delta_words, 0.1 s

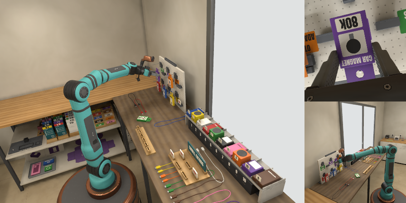R -38 684 1709, 85 42 31, -35 0 94, 55. Camera 1759, -5 48 88, 99 11 0

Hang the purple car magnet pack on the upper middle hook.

R right 19 down 5 away 7 tipaway 0 close 4
